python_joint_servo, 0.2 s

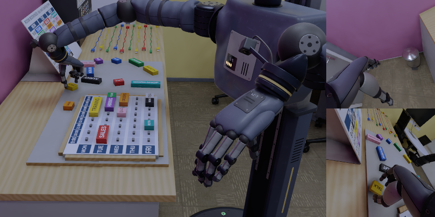R joints 88 62 -112 59 -99 100 -34, 447 -620 41, 0 1 -100, -86 -51 0, 27, tips 15 18 124, 15 76 125, 7 44 74, -10 40 66, -21 39 59. L joints 77 86 -52 126 81 -82 39, 440 360 276, 0 0 -100, -100 0 0, 96, tips 15 12 123, 21 -106 124, 4 -106 125, -13 -107 122, -28 -104 102. Torso joints 654. Base. Camera 790 743 638, -44 -77 -46, -88 48 3
right.servo_j([1.538, 1.082, -1.955, 1.022, -1.724, 1.748, -0.598])
right.gripper.move(0.027)
right.move_thumb(0.015, 0.018, 0.124)
right.move_index(0.015, 0.076, 0.125)
right.move_middle(0.007, 0.044, 0.074)
right.move_ring(-0.010, 0.040, 0.066)
right.move_little(-0.021, 0.039, 0.059)
left.servo_j([1.337, 1.508, -0.899, 2.198, 1.410, -1.433, 0.685])
left.gripper.move(0.096)
left.move_thumb(0.015, 0.012, 0.123)
left.move_index(0.021, -0.106, 0.124)
left.move_middle(0.004, -0.106, 0.125)
left.move_ring(-0.013, -0.107, 0.122)
left.move_little(-0.028, -0.104, 0.102)
torso.move(0.654)
base.move(0.000, 0.000, 0.000)

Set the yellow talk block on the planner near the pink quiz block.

right.servo_j([1.516, 1.075, -1.955, 1.013, -1.722, 1.725, -0.590])
right.gripper.move(0.028)
right.move_thumb(0.015, 0.017, 0.124)
right.move_index(0.015, 0.077, 0.125)
left.servo_j([1.337, 1.509, -0.899, 2.199, 1.410, -1.433, 0.685])
